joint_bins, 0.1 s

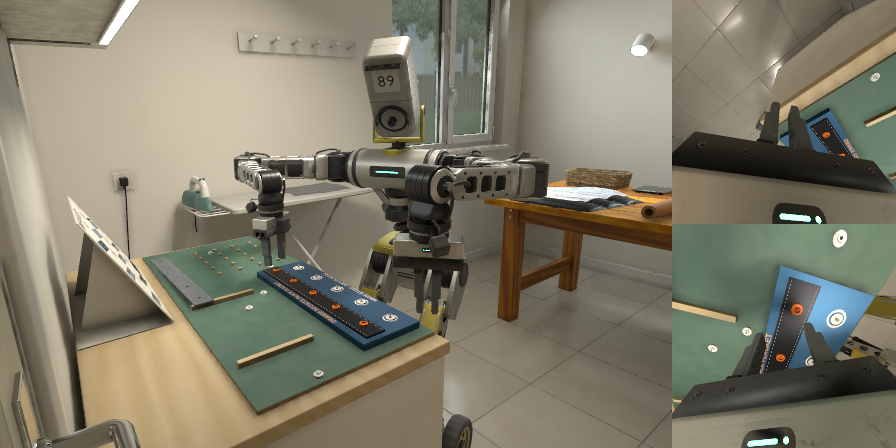R joints 93 47 -94 111 -88 88 -37, 413 -178 883, 0 1 -100, -98 -18 0, 54. L joints 96 43 -91 63 93 -95 -139, 555 335 931, 0 0 -100, 37 -93 0, 14. Torso joints 336. Base. Camera 1158 608 1245, -77 -59 -25, -60 80 -4

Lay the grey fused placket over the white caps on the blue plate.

127 133 128 118 126 129 120 140 128 128 128 128 128 128 128 32 128 128 128 128
